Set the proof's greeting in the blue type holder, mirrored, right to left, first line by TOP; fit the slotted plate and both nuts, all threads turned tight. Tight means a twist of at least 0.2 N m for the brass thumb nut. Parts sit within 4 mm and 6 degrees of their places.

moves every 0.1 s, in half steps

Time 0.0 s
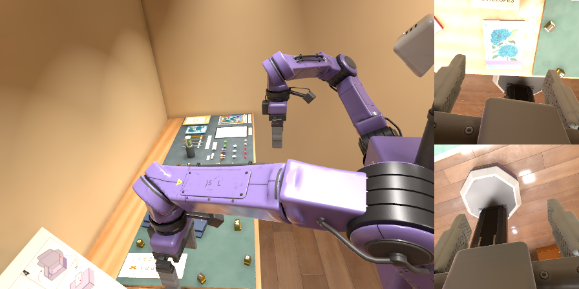C530 R534604427500600500524500597094e598571477 L464624334500600500524500597094e539556298

hold
R500496500 L500496500
R500488500e500488500 L500488500e500488500
R500476500e500474500 L500476500e500474500
R500462500e500460500 L500462500e500460500
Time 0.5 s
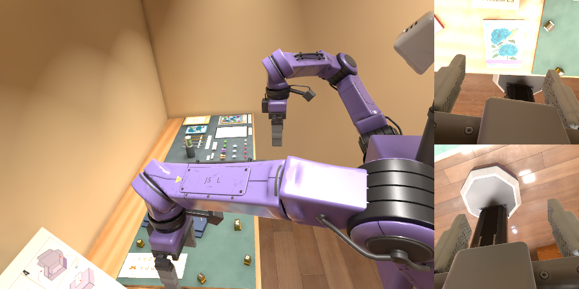C530 R534602427500600500524500597094e598569477 L464621334500600500524500597094e539554298

R502450499e500454500 L502452499e500454500
R502440499e500446496 L502440499e503450501
R500442500e500446496 L500440500e503450501
R500446500e501448497 L500446500e500452500
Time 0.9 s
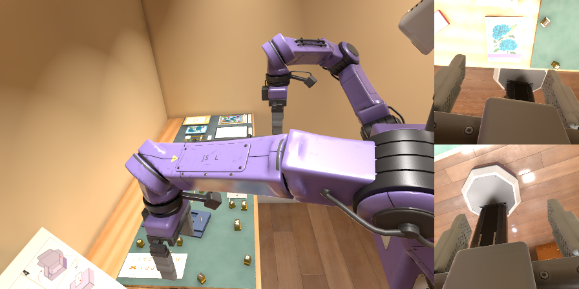C530 R534592427500600500524500597094e598559476 L464611334500600500524500597094e539545298

R500452500e500452500 L500452500e500452500
R500452500e500452500 L500454500e500452500
R500456500e499454503 L500456500e500452500
R500454500e499454503 L500454500e500452500
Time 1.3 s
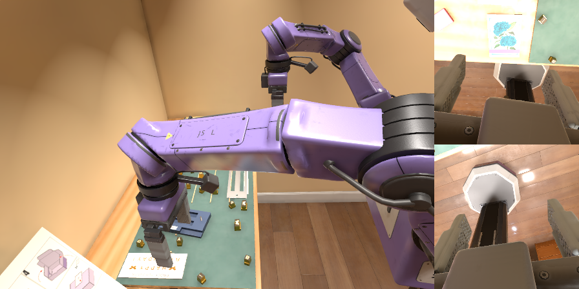C530 R534582427500600500524500597094e598550476 L464602334500600500524500597094e539536298

R500454500e500452500 L500452500e500452500
R500452500e500452500 L500452500e500452500
R502450499e500450500 L500450500e500452500
R502452499e500452500 L500452500e500452500
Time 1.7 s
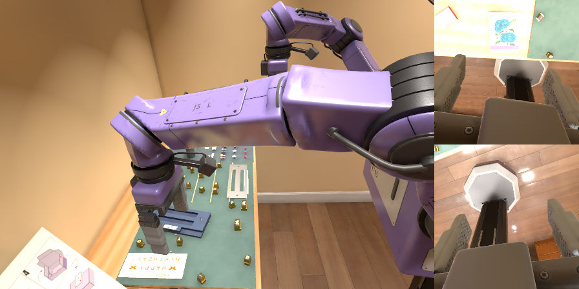C530 R534573427500600500524500597094e598541476 L464593334500600500524500597094e539527298

R500452500e500452500 L500452500e500452500
R500452500e500452500 L502454499e500452500
R500452500e500452500 L500452500e500452500
R500454500e500454500 L500454500e500452500
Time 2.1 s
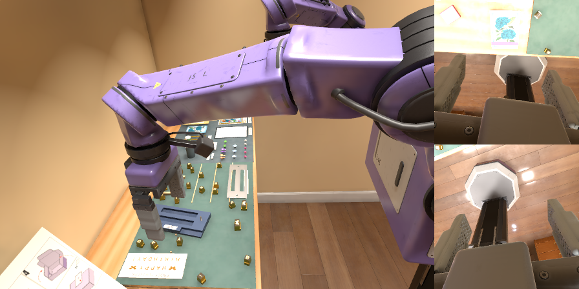C530 R534564427500600500524500597094e598532476 L464584334500600500524500597094e539517298

R500462500e499458503 L500462500e497454499
R500474500e498468505 L500474500e497464499
hold
hold
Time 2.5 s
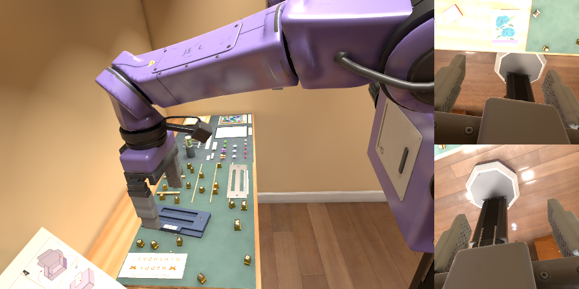C530 R534559427500600500525500597094e598526477 L464579334500600500524500597094e539510298

hold
hold
hold
L502498499
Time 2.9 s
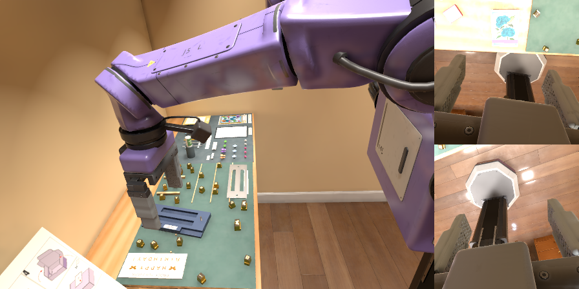C530 R534559427500600500524500597094e598526477 L464579334500600500524500597094e539511298

B500500497
B500500491
B500500484
B500500478
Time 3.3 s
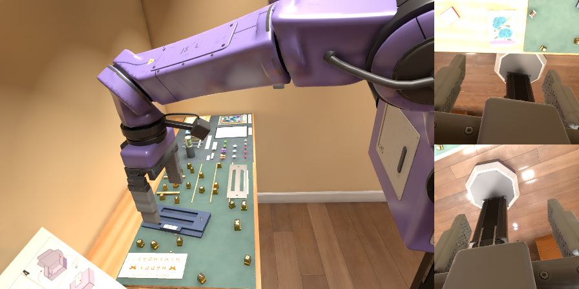C530 R536559429500600500527500596094e601526477 L464579339500600500527500596094e538511299

B500500472
B500500466
L501500502 B500500460
R503500501 B500500455
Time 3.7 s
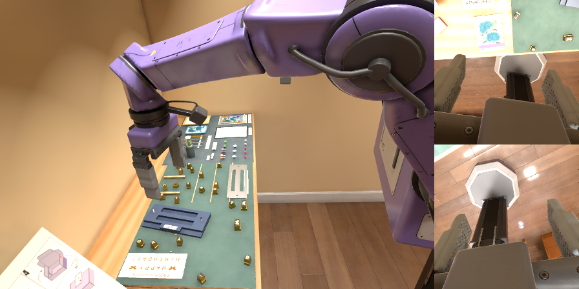C530 R543559436500600500536500593094e613526478 L463579352500600500536500593094e532511307

B500500450
L501498502 B500500445
B500500440
L501498502 B500500435
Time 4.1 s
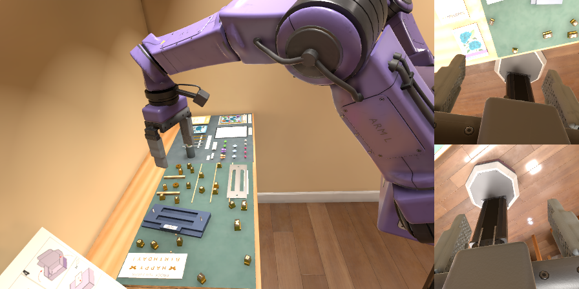C530 R559559448500600500553500585094e633526476 L465579380500600500553500585094e525511321

B500500431
B500500427
B500500424
R503498501 B500500421
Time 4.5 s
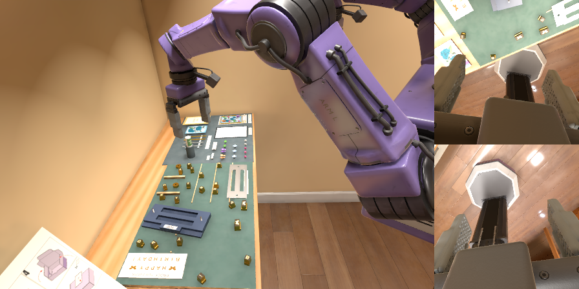C530 R577559456500600500568500574094e658526470 L472579408500600500568500574094e520511341

L503500501 B500500419
B500500417
B500500415
B500500414
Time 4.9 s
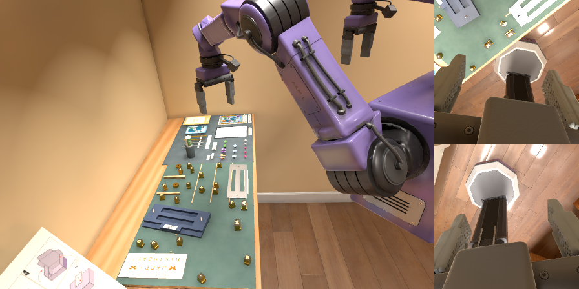C530 R603559462500600500584500555094e684526455 L489579442500600500584500555094e519511364

B500500413
B500500413
B500500413
B500500413
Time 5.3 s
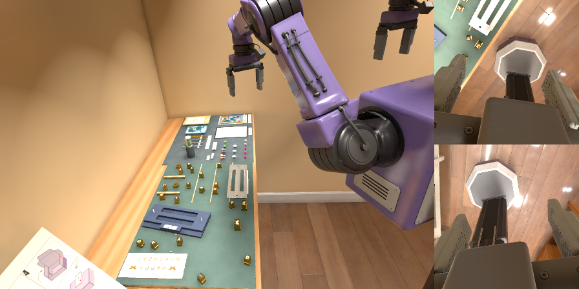C530 R634559461500600500596500528094e707526434 L519579474500600500596500529094e524511388

B500500414
B500500416
R499500498 B500500419
B500500422
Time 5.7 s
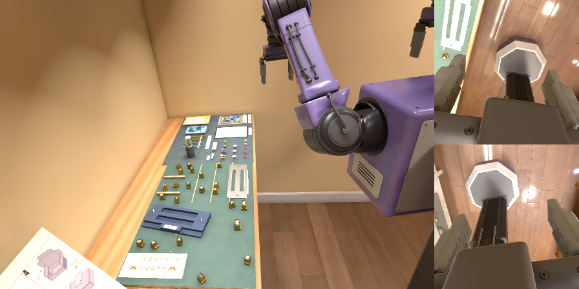C530 R659559453500600500600500504094e723526408 L551579493500600500600500504094e535511409

B500500425
L497498499 B500500428
B500500431
B500500435
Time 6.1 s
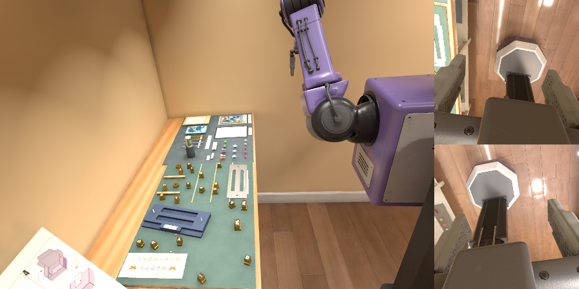C530 R678559441500600500599500483094e732526383 L581578504500600500599500483094e548511425

B500500440
B500500445
B500500450
B500500455
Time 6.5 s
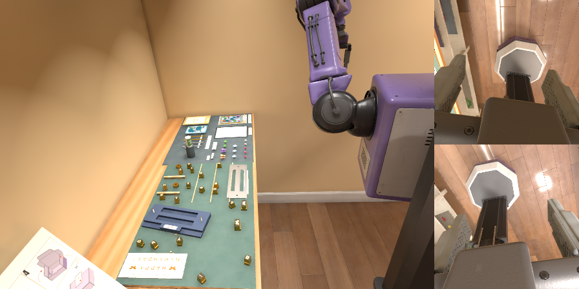C530 R690559430500600500595500469094e735526363 L602578507500600500595500469094e560511435

R498500501 B500500461
L497500499 B500500467
B500500473
R498498501 B500500479
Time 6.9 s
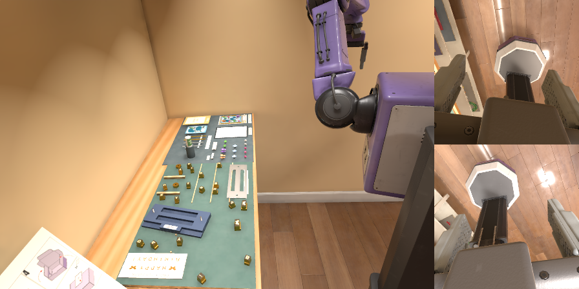C530 R697559422500600500591500459094e735526351 L619578507500600500591500459094e568511440

B500500486
R497500503 L496500501 B500500492
B501500499
R498500501 B507500509
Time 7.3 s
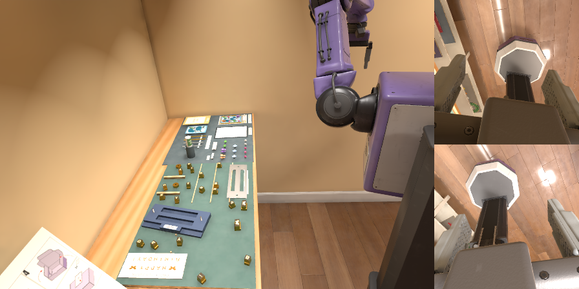C530 R698559421500600500590500457094e734526348 L621578507500600500590500457094e571511441

B516500521
R500500506 B526501534
L500506511 B534501546
B542502556
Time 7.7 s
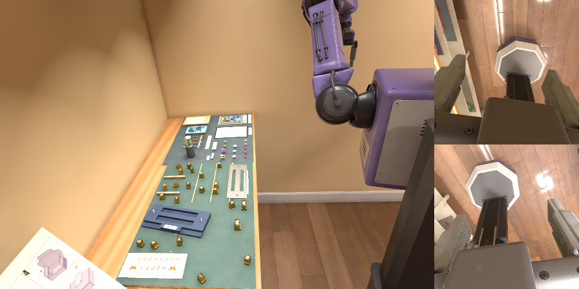C530 R696559440500600500594500467094e739526368 L609578518500600500594500467094e567511446

R497502508 L496504506 B548503564
B553503571
B557504574
B559504577
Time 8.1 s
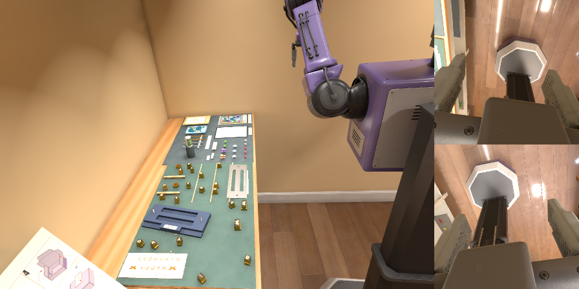C530 R686559473500600500599500485094e741525414 L586578533500600500599500485094e557510455

R497500503 L497502503 B560504578
B558504575
B555504573
B551504567
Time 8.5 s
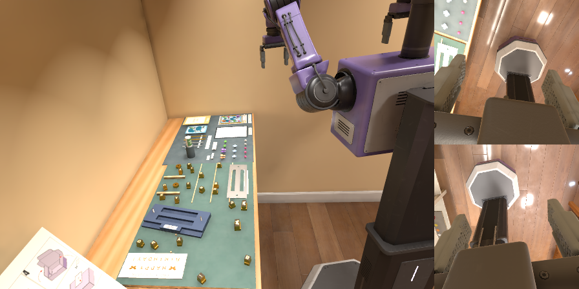C530 R662559515500600500599500510094e733525465 L551579547500600500599500511094e544511463

B546503558
B539502548
B530502538
R507498495 L505496496 B521501528
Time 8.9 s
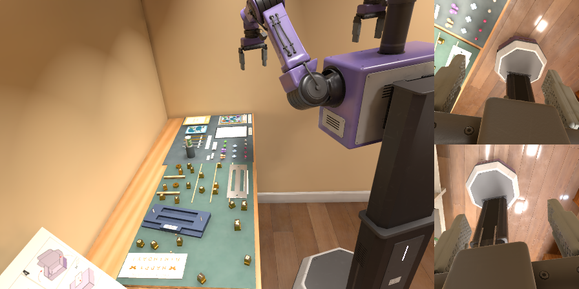C530 R646559533501600500597500523094e721525498 L532579551500600500597500523094e535511467

L506496493 B512501515
L506496493
R505498492 L507496495
hold
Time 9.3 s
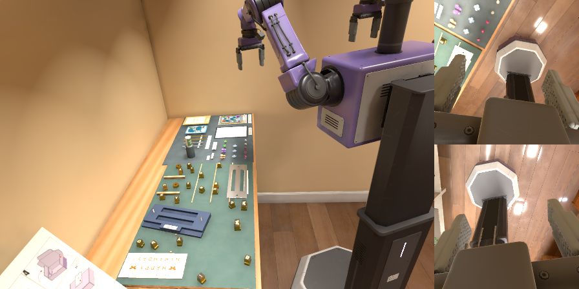C530 R644559535500600500597500525094e718525503 L529578551500600500597500525094e533511469

hold
hold
hold
hold
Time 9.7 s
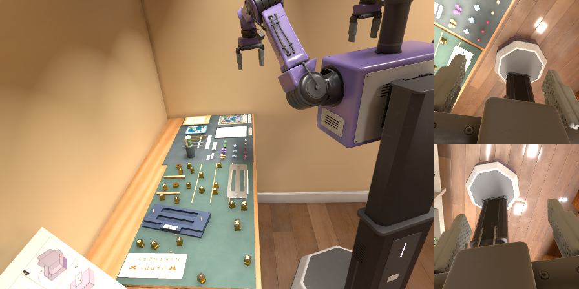C530 R644559536500600500597500526094e719526503 L529579552500600500597500526094e533511468

hold
hold
hold
hold
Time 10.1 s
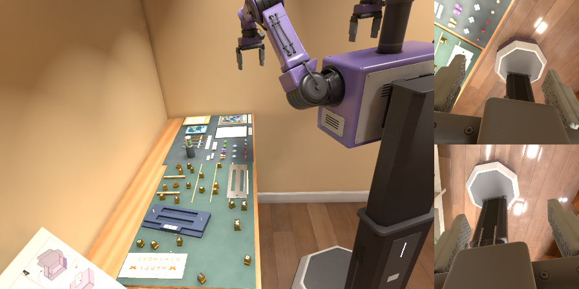C530 R644559535500600500597500526094e718525503 L529578551500600500597500526094e533511468

L491500488500492500460 B500500500
L481500469500482500460
L462500435500460500460
L446500405500442500475
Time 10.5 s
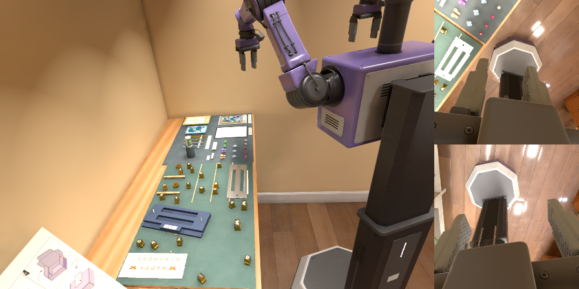C530 R644559536500600500597500526094e718526503 L524579544500600500591500542029e533508463

L435504386500430500500
L438514383497430499500e514468415
L455524406497446499500e586466467
L470524439498462501500e621474509
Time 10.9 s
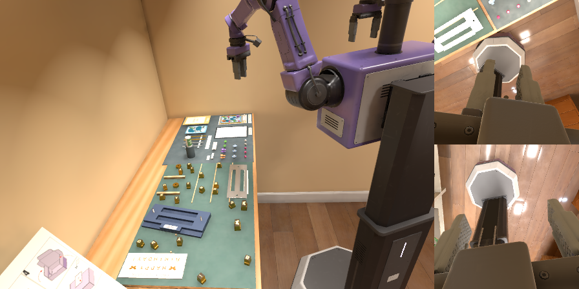C530 R643559535501600500597499526094e718526503 L514582524501600500568500574028e537501449

L477522464501472502500e608486525
L483522468501476502500e563498519
L480526465500478500500e538500511
L477526462500478500500e528500506
